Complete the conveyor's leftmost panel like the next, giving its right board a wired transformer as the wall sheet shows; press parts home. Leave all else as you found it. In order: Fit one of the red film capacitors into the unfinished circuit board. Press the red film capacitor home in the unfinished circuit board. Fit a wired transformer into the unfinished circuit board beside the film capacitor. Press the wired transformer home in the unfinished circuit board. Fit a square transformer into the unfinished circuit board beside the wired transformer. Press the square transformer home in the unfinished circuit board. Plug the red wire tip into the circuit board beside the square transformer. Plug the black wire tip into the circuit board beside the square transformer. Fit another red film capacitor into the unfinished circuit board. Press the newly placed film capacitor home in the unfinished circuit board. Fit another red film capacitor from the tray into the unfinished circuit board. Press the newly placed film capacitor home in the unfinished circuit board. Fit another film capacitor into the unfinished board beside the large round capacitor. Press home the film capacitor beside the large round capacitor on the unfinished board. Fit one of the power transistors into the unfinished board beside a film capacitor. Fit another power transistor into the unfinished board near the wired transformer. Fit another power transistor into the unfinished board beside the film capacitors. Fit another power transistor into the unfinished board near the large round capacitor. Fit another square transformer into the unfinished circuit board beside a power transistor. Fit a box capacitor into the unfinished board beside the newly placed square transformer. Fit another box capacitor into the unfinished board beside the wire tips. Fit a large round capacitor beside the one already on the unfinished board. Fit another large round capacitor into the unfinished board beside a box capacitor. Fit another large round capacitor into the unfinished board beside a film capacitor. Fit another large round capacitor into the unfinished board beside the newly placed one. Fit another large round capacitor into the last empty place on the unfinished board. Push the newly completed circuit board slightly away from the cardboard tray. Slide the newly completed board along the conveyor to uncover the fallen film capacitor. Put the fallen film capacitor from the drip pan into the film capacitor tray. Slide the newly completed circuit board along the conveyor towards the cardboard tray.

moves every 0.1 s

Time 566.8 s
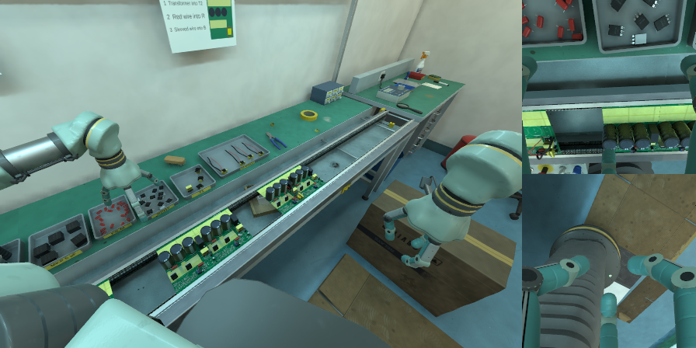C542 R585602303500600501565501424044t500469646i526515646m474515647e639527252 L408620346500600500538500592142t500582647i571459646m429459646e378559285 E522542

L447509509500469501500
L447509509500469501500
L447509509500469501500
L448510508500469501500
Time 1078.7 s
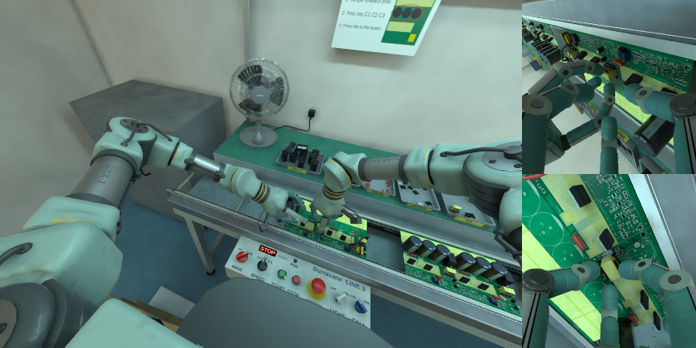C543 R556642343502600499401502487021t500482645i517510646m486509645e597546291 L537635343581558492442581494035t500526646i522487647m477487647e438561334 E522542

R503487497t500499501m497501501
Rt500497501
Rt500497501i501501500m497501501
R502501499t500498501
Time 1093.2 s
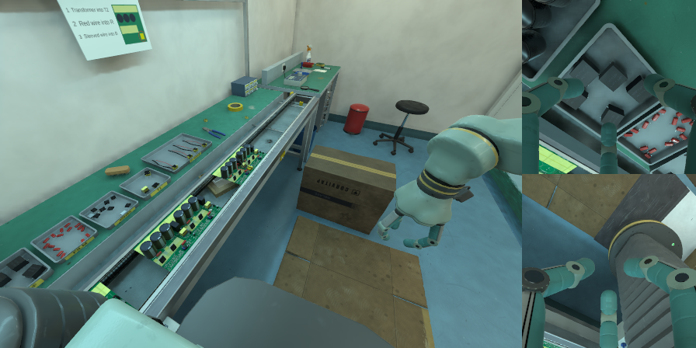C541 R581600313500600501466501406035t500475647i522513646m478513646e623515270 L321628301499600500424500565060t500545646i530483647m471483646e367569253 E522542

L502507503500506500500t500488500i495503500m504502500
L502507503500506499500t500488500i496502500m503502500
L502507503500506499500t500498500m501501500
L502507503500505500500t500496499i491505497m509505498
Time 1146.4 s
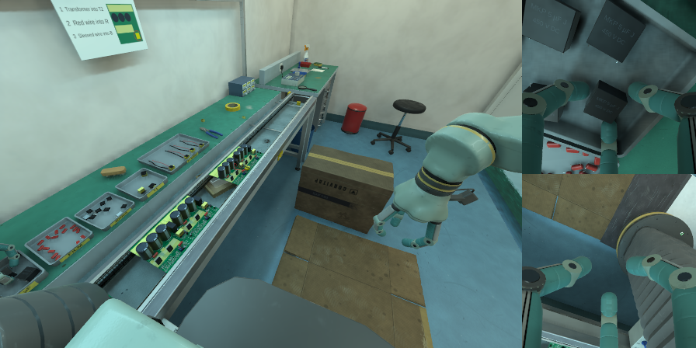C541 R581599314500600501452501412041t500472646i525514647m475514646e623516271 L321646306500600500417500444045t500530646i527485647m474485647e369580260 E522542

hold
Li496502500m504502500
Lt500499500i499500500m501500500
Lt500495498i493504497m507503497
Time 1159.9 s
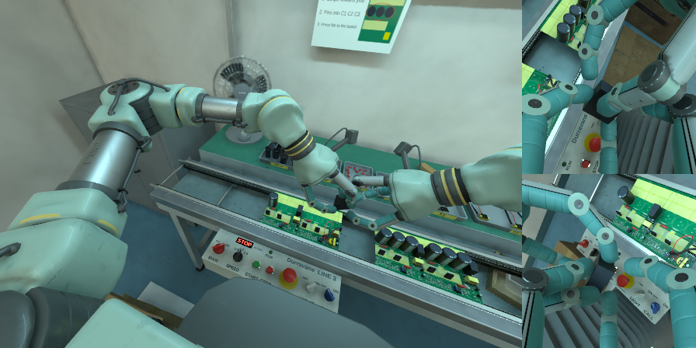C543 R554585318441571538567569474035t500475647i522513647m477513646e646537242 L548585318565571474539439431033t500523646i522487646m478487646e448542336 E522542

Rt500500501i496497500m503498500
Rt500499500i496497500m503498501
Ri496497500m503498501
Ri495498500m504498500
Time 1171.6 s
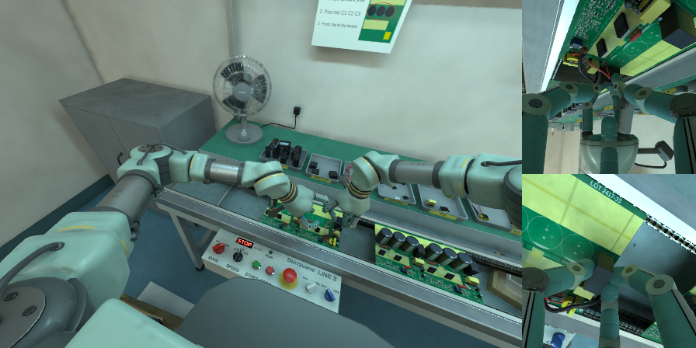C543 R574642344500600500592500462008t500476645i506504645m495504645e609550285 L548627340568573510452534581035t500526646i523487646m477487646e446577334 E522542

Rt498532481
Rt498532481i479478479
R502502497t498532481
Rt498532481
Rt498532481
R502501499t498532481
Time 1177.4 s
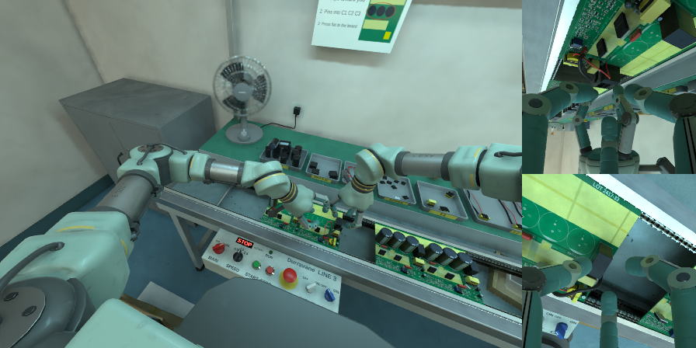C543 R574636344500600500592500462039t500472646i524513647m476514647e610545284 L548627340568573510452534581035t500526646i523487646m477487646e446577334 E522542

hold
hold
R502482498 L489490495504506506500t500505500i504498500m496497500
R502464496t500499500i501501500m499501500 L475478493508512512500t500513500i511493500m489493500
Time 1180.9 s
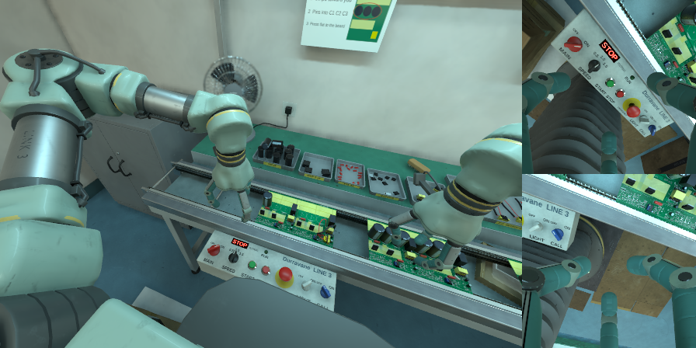C543 R586598300500600500587500451042t500471646i525514647m475515647e635513246 L487603330500600500549500587084t500550647i543475646m457475647e427529327 E522542

B497504447
B497505439
B496506432
B496506425
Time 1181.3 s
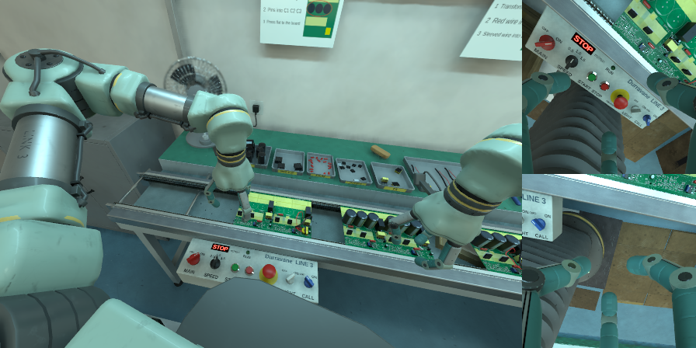C543 R585598300500600500587500451042t500471646i525514647m475515647e635514246 L487603330500600500549500587084t500550647i543475646m457475647e427529327 E522542

B496506421
B496507419
B495507419
B495507420
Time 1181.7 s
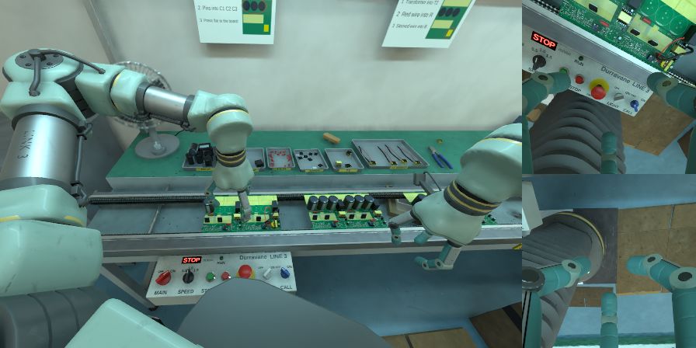C543 R585598300500600500587500451042t500471646i525514647m475515647e635513245 L487603330500600500549500587084t500550647i543475646m457475647e427529327 E522542

R502500499 L502500499 B496507423
B497506427
B497505433
B497505441
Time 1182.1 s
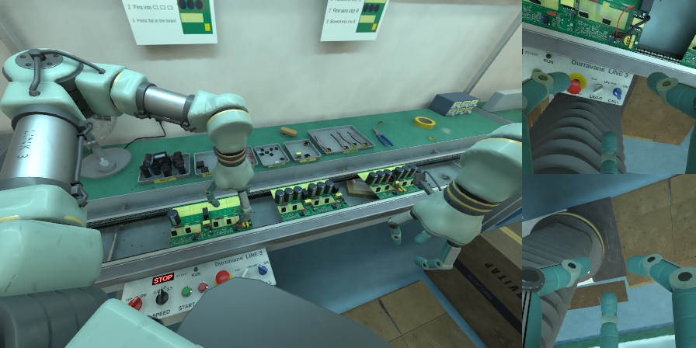C543 R585598300500600500587500451042t500471646i525514647m475515647e635513246 L487603330500600500549500587084t500550647i543475646m457475647e427529327 E522542

B497504450
B497503460
B498502470
B499502481
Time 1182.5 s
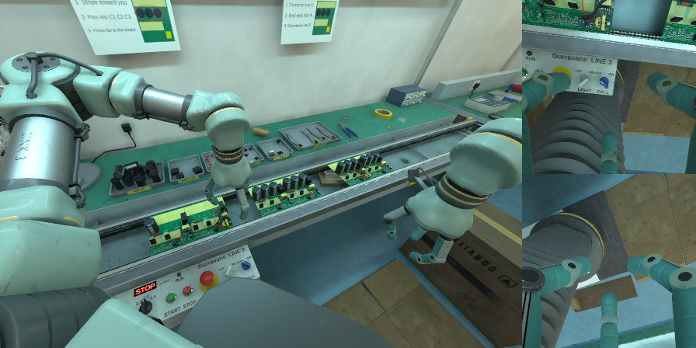C541 R583598306499600501587501451042t500471646i525514647m475515647e628513259 L484602336500600501549499587084t500550647i543475646m457475647e421530335 E522542

B500502491
B500503492
B500505482
B499508468
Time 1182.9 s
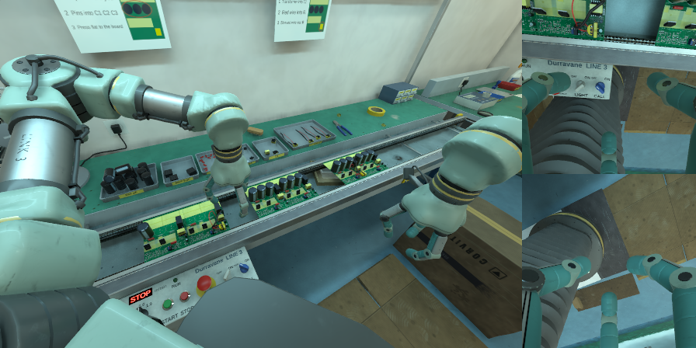C542 R583598305500600500587499451042t500471646i525514647m475515647e630513256 L485603335500600499549500587084t500550647i543475646m457475647e423530331 E522542

B499511455
B498514445
B498516436
L499503504500500500500 B499518429
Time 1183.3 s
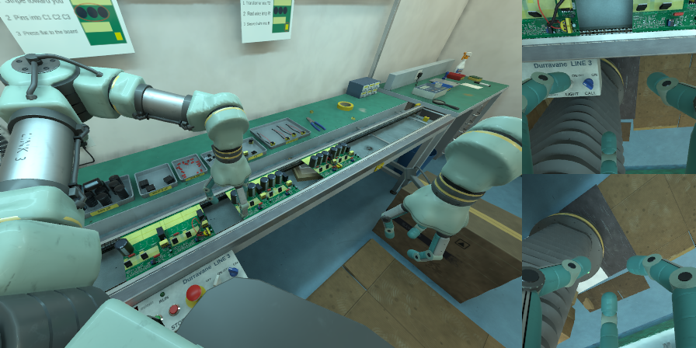C542 R582598306500600501587501451042t500471646i525514647m475515647e628513259 L484602336500600501549500587084t500550647i543475646m457475647e421530334 E522542

B501519423
B501519420
B501518419
B501518421
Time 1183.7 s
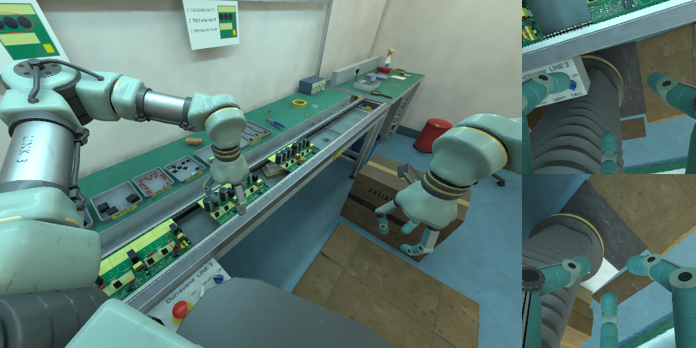C540 R581599312500600501587501451042t500471646i525514647m475515647e624515270 L482603342500600501549499587084t500550647i543475646m457475647e418533341 E522542

B500518427
B499518434
L500500502 B498516443
B497513453
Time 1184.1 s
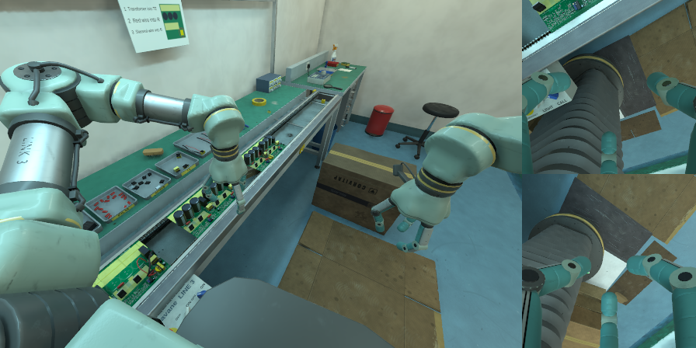C541 R580600313500600500587500451042t500471646i525514647m475515647e623515270 L481604343500600500549500587084t500550647i543475646m457475647e417534339 E522542

B497509465
B498505477
B499502489
R502501504
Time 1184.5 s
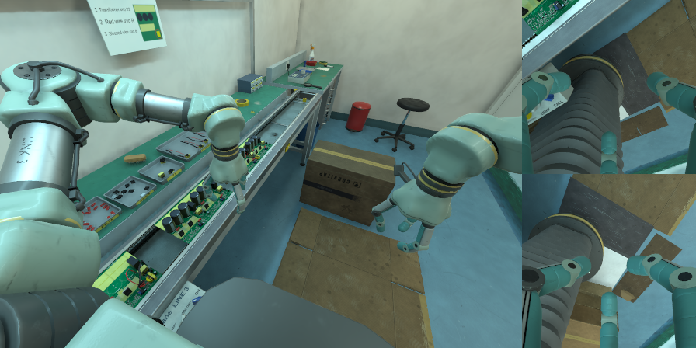C541 R580599313500600500587500451042t500471646i525514647m475515647e623515270 L482604343500600501549499587084t500550647i543475646m457475647e417534340 E522542

hold
R500500503
hold
hold
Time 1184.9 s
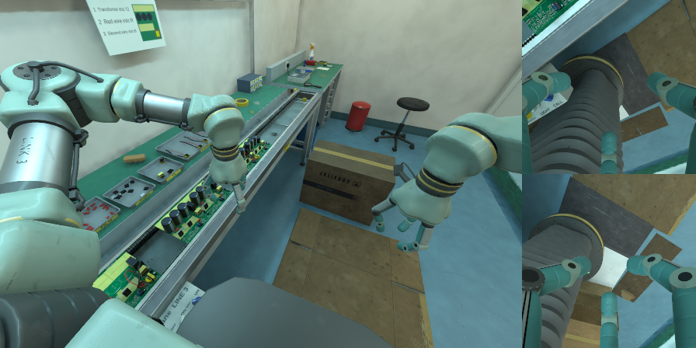C541 R580599313500600500587500451042t500471646i525514647m475515647e622515270 L481604343500600501549499587084t500550647i543475646m457475647e417534340 E522542

hold
hold
R502502502 L480505495500496499500
L459507487500491498500
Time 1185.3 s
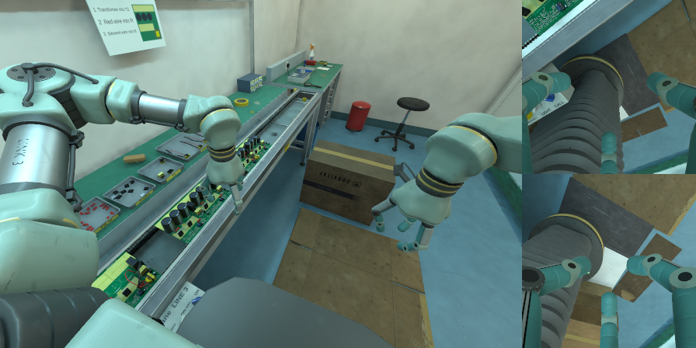C541 R580600313500600500587500451042t500471646i525514647m475515647e622515270 L477605342500600501547499588084t500550647i543475646m457475647e415534339 E522542

L443509481499488497500
L442508480499487497500
L442509481499487498500
L444509481499487498500
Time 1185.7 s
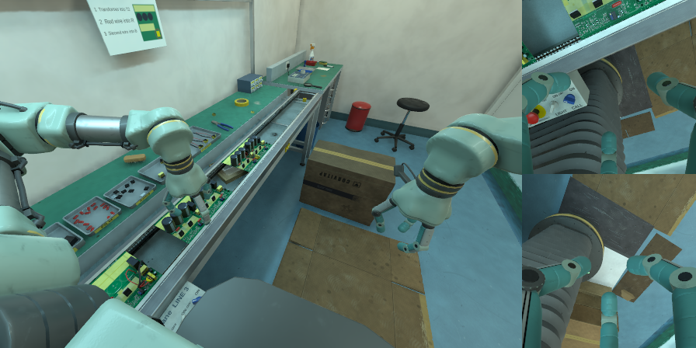C541 R580599313500600500587500451042t500471646i525514647m475515647e623515270 L455608334504600501531497595084t500550647i543475646m457475647e392542324 E522542

L445509481499488498500
L446509482498488498500
L447509482498488498500
R501500503 L447509481498488498500
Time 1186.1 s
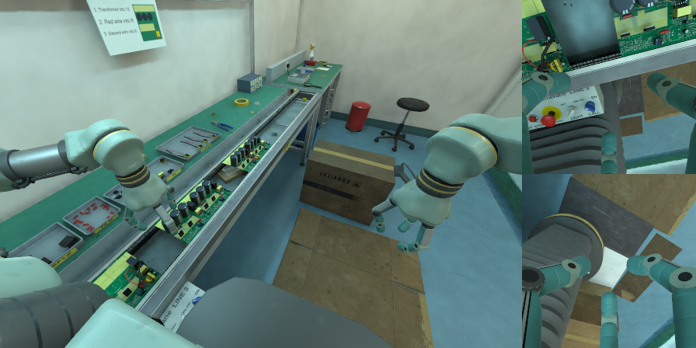C541 R580600313500600500587500451042t500471646i525514647m475515647e623516270 L434611327508600501516498599084t500550647i543475646m457475647e375556301 E522542

L446509480498488498500e472561403
L444509481498488498500e481551402
L444509481498487498500e489539404
L443509481498487498500e495526406
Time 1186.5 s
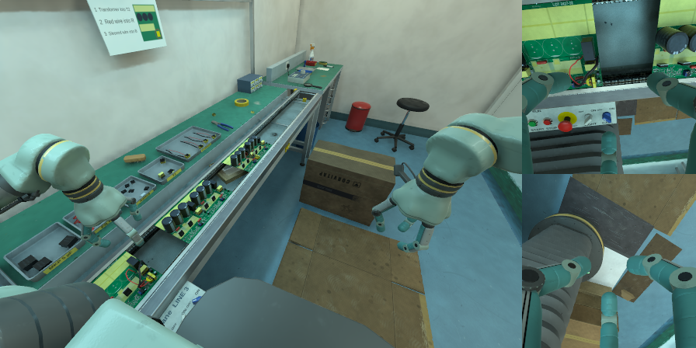C541 R580599313500600500587500451042t500471646i525514647m475515647e623516271 L416613320511599500502500600084t500550647i543475646m457475647e368572275 E522542

L443509481498487498500e499516409
L442509481498488498500e503508415
L442509481498488499500e506503423
L442509481498488499500
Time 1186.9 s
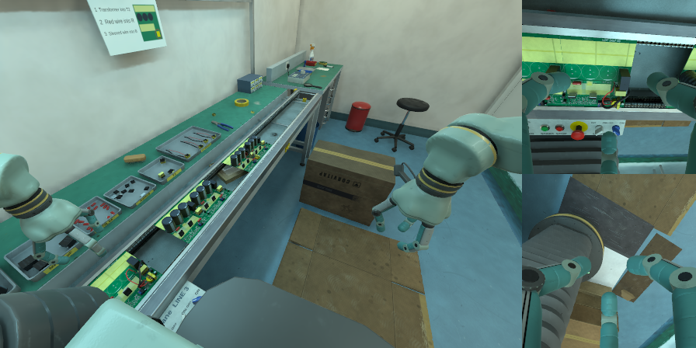C541 R580599313500600500587500451042t500471646i525514647m475515647e623516271 L391616311514599500483502599084t500550647i543475646m457475647e368576255 E522542

L443510481498488498500
L443510481498488498500
L443510481498487498500e509493452
L443510481497487498500e508493460
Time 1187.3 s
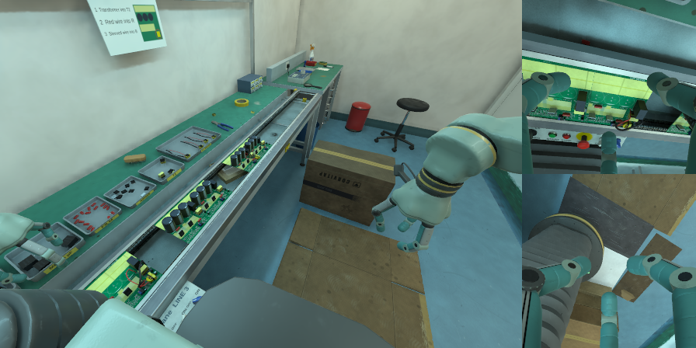C541 R581600313500600500587500451042t500471646i525514647m475515647e623516271 L370619303518598500468505595084t500550647i543475646m457475647e369573243 E522542

L444510480497488498500e507492466
L445509481497488498500e506490471
L454508484498490498500e504490478
L465507488498492499500e504493481
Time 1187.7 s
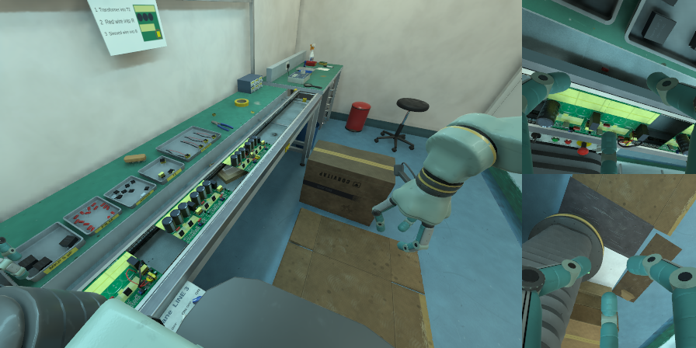C541 R581599313500600500587500451042t500471646i525514647m475515647e623516271 L352622296521598500456510589084t500550647i543475646m457475647e369571240 E522542

L481505494499496500500
hold
hold
hold
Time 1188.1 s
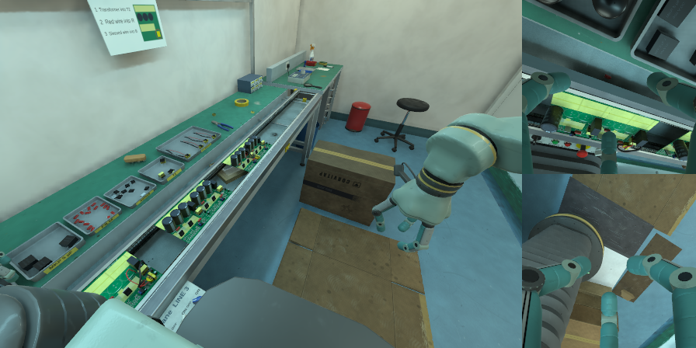C541 R581599313500600500587500451042t500471646i525514647m475515647e623516271 L347622295521598500453510588084t500550647i543475646m457475647e369570240 E522542

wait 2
L501502502
L501502504
hold
L502502503
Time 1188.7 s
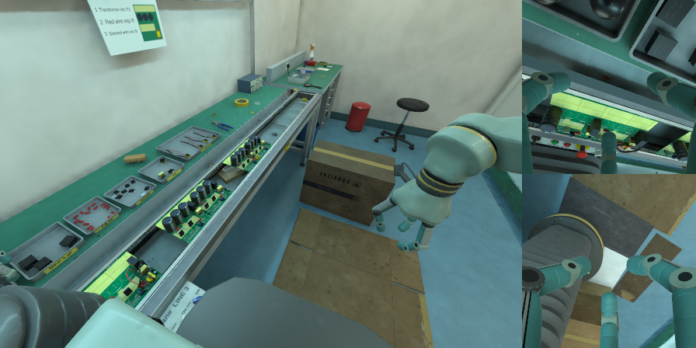C541 R581599313500600500587500451042t500471646i525514647m475515647e623516271 L347623295521598500453510588084t500550647i543475646m457475647e369570240 E522542

hold
hold
hold
L492499497497488501500
L484497492495476503500
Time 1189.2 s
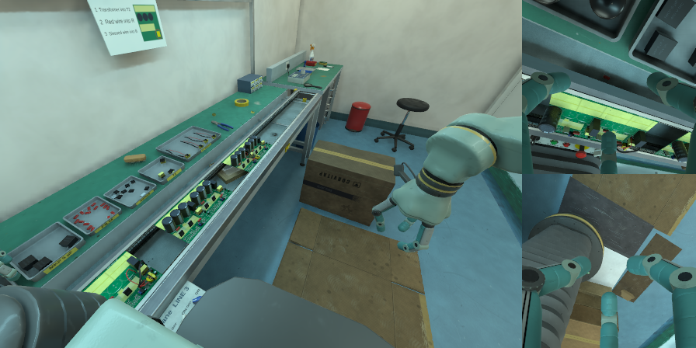C541 R581599313500600500587500451042t500471646i525514647m475515647e623516271 L346623295520598500450511586084t500550647i543475646m457475647e369570240 E522542

L478495489493467504500
L477495488494466505500e504500482
L477495488494466505500e505502482
L477496488494466505500e504497483
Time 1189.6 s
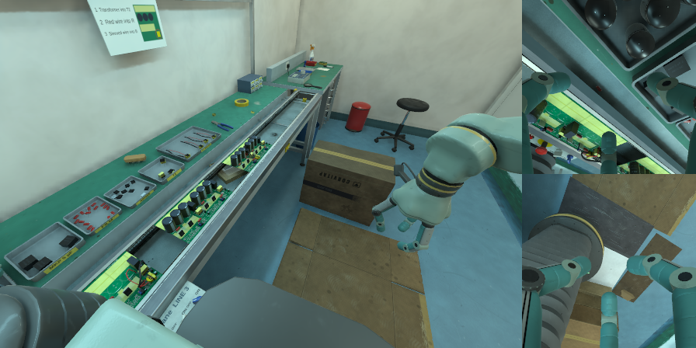C541 R581599313500600500587500451042t500471646i525514647m475515647e623516271 L337620290515599500418513556084t500550647i543475646m457475647e369570240 E522542

L478496489495467505500e503492483
L477495489495467505500e503490484
L477495488496466505500e503491484
L477495488497466505500e503493485
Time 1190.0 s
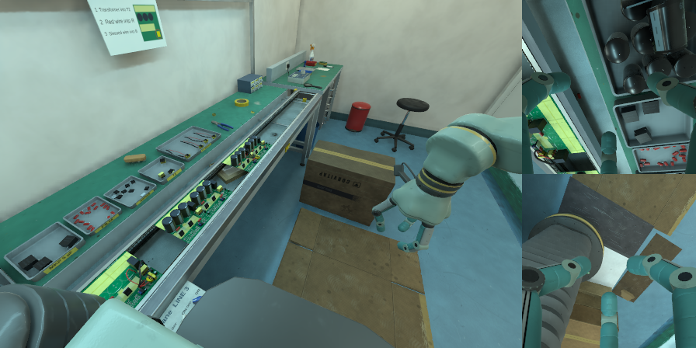C541 R581600313500600500587500451042t500471646i525514647m475515647e623516271 L329619286510599499403510521084t500550647i543475646m457475647e369567239 E522542

L478495488497466505500e503494486
L478495489497466505500e502493489
L477495489498466505500e502494490
L478495489498467505500e502493491
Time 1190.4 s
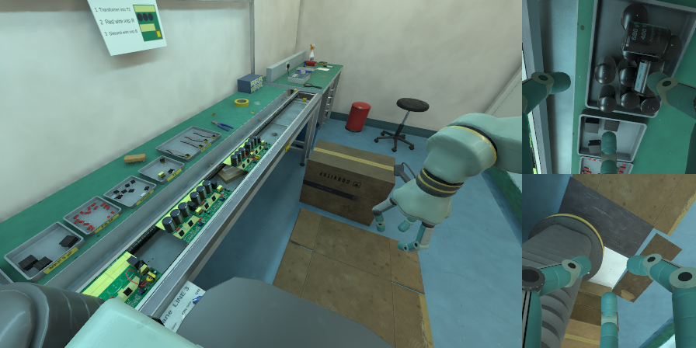C541 R581599313500600500587500451042t500471646i525514647m475515647e623516271 L319616281504600499404503472084t500550647i543475646m457475647e369564240 E522542

L482496490499472504500e502492490
L487497493499479503500
L494498497500488502500
hold
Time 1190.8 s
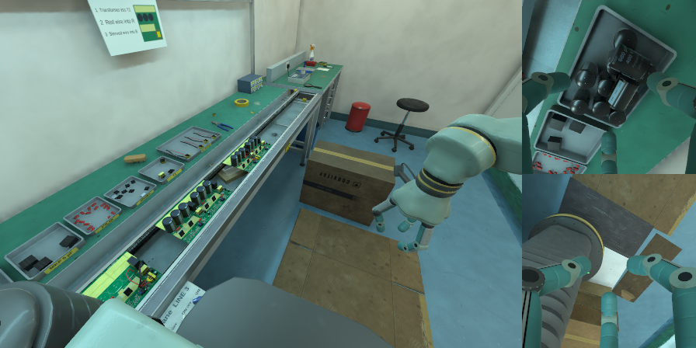C541 R581600313500600500587500451042t500471646i525514647m475515647e623516271 L313615277500600498417499445084t500550647i543475646m457475647e368562240 E522542

hold
hold
L505503505500511500500t500496500i496502500m504502500
L507504509500523499500t500488500i489506500m510506500
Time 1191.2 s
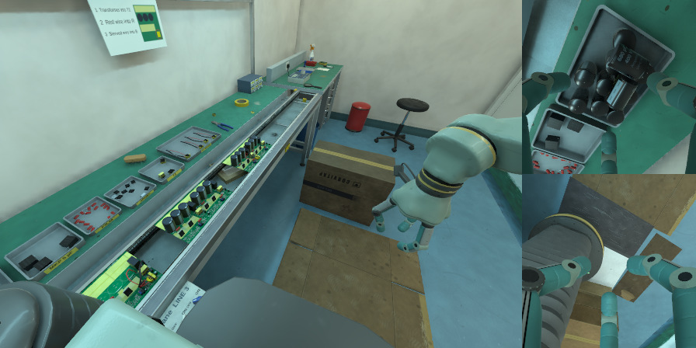C541 R581600313500600500587500451042t500471646i525514647m475515647e623516271 L313615278500600499415499447084t500550647i543475646m457475647e368562240 E522542

L509505511500530499500t500488500m510506500
L510505512500531500500t500488500i490506500m510506500
L510505512500531500500t500488500i490506500m510506500
L510505511500531500500t500495500i496503500m504503500e503500487
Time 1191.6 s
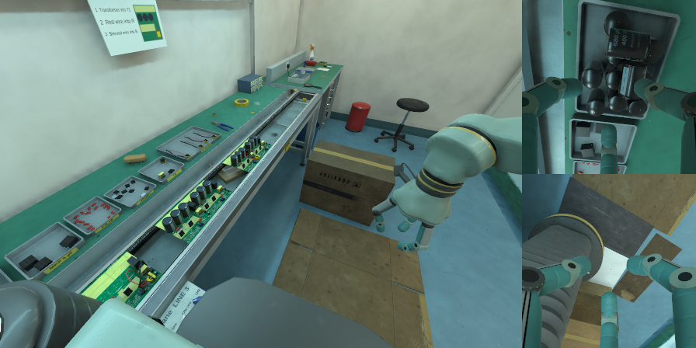C541 R581600313500600500587500451042t500471646i525514647m475515647e623516271 L316617282500600499401500483056t500535647i531482646m468482647e368561240 E522542

L510504512500531499500t500491498i489507497m511507497e503500489
L510505512500531499500t500497500i498501500m503501500e503502489
L510504512500531499500t500497500i497502500m504502500
L510506511501531500500t500492498i491505497m510505497
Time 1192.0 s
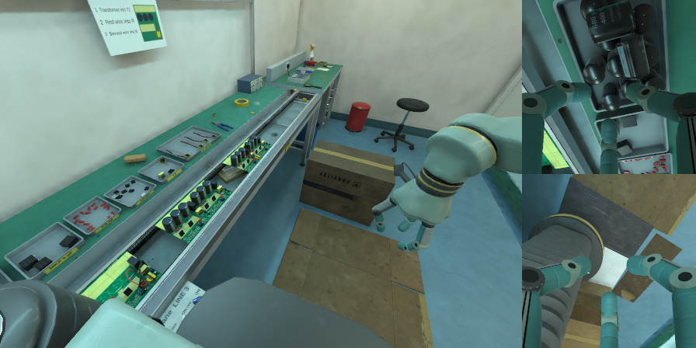C541 R581599313500600500587500451042t500471646i525514647m475515647e623516271 L318618285500600499402500518041t500528646i525486645m475486646e368561241 E522542

L510505511501531500500t500480491i475514487m525514487
L509505511500531500500t500497499i497502499m504502499
L509504511500531500500t500507503i507496504m492496504
L509505512500531500500e502500489
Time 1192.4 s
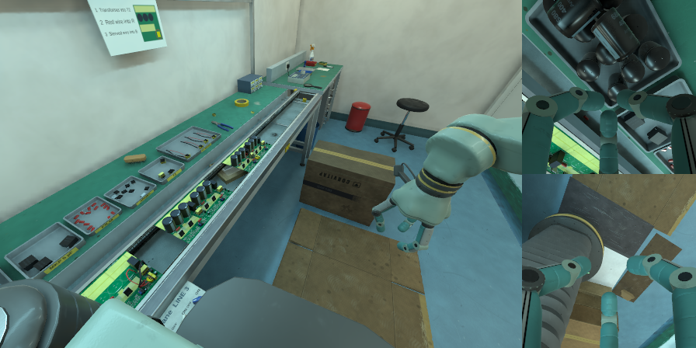C541 R581600313500600500587500451042t500471646i525514647m475515647e623516271 L322620289500600499420500560021t500521644i516491643m485491643e368559242 E522542

L510508512500529500500e503504487
L511513514500526499500
L511518513500517499500
L510521512
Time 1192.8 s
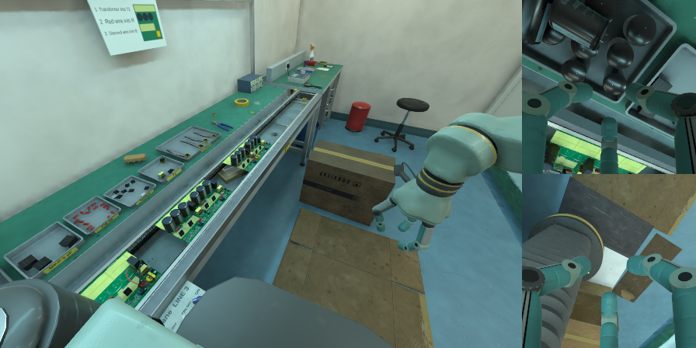C541 R581599313500600500587500451042t500471646i525514647m475515647e623516271 L325623294500600499444501583039t500528647i523486647m476486647e367560244 E522542

L507516507500502500500
L504508504
hold
hold
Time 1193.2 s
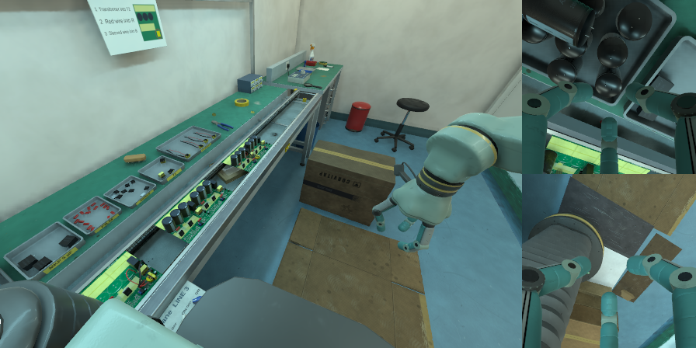C541 R581599313500600500587500451042t500471646i525514647m475515647e623516271 L327627295500600500445500584039t500528647i524486647m476486647e367562245 E522542

hold
hold
hold
L500500500
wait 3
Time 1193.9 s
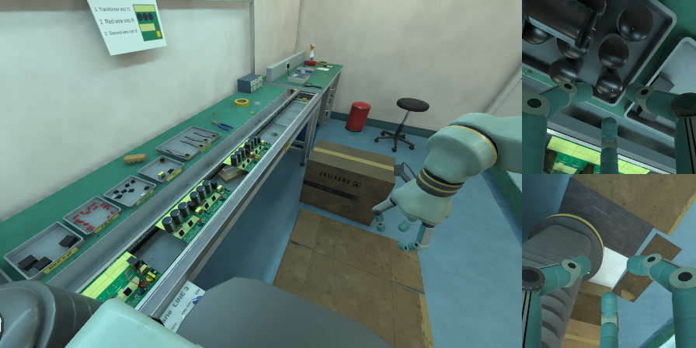C541 R581599313500600500587500451042t500471646i525514647m475515647e623516271 L326627295500600500445500584039t500528647i524486647m476486647e367562244 E522542

L497501501500511500500
L492500502500523500500
L489500502500532500500e502495491
L489499502500533500500e500496494
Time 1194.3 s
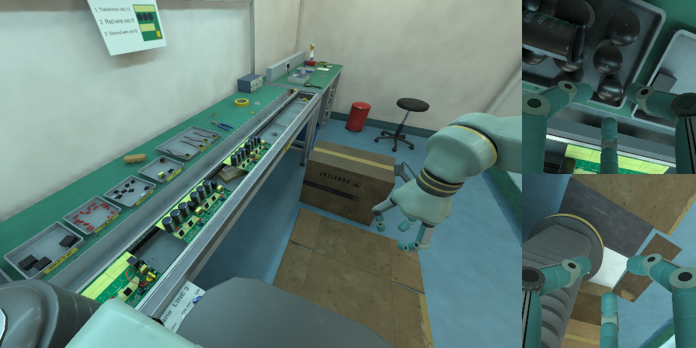C541 R581599313500600500587500451042t500471646i525514647m475515647e623516271 L324627295500600500466500594039t500528647i524486647m476486647e367560246 E522542

L489500502500533500500
L488500502500533500500
L488499502500533500500
L489499501500532500500
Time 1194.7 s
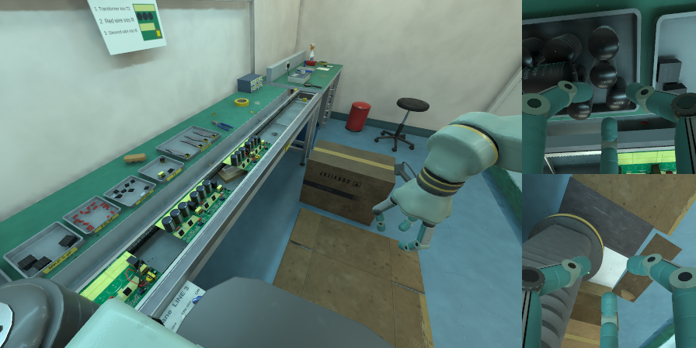C541 R581599313500600500587500451042t500471646i525514647m475515647e623515271 L319626296500600500508500600039t500528647i524486647m476486647e366558250 E522542

L491500501500527500500
L494500502500520500500
L497500502500512501500
hold
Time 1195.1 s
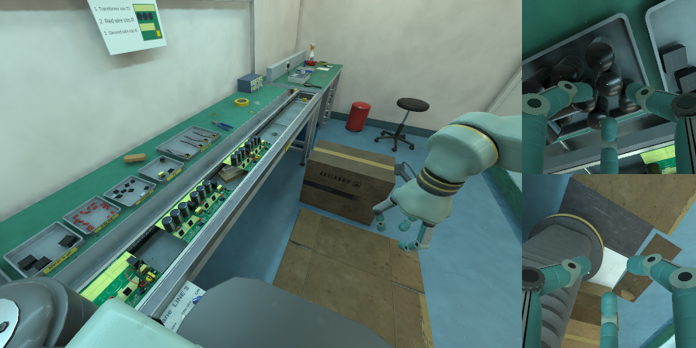C541 R581599313500600500587500451042t500471646i525514647m475515647e623515271 L316626296500600500534500594039t500528647i524486647m476486647e366556253 E522542

hold
hold
hold
Re503486485 L502512501500496500500e502513486
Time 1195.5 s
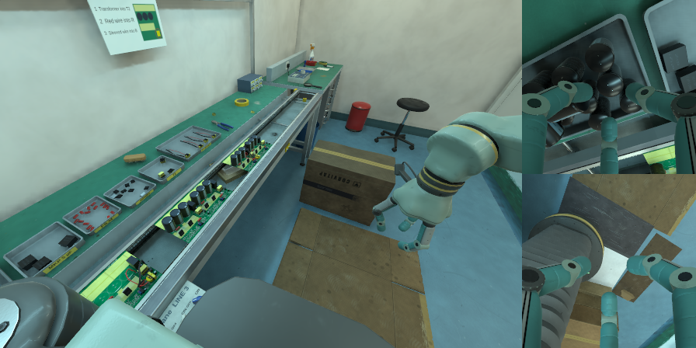C541 R581599313500600500587500451042t500471646i525514647m475515647e623515271 L315626296500600500536500593039t500528647i524486647m476486647e366556253 E522542

L502523502500493499500
L502526502500493499500
L502521502500496500500
L502515501
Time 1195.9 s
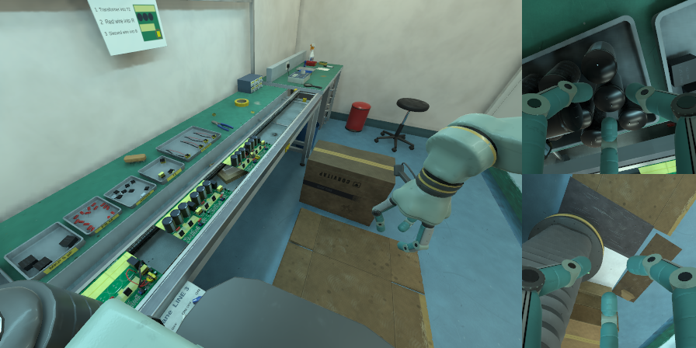C541 R581600313500600500587500451042t500471646i525514647m475515647e624516271 L316635296500600500529500596039t500528647i524486647m476486647e366562254 E522542

L502513500
L502510500
L502508501
hold
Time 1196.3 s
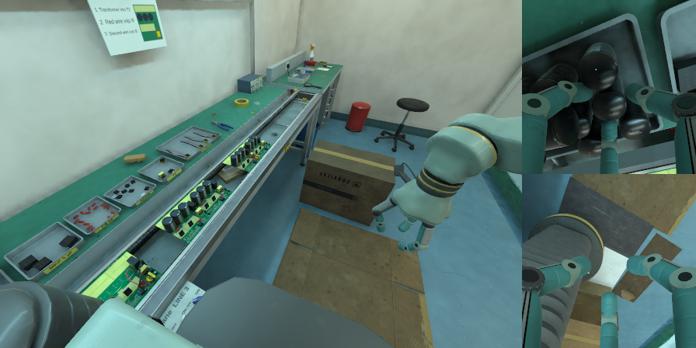C541 R581600313500600500587500451042t500471646i525514647m475515647e624516271 L316638296500600500529500596039t500528647i524486647m476486647e366564254 E522542

hold
L501501501
Lt500495500i496502500m505503500
hold
Lt500495500i496502500
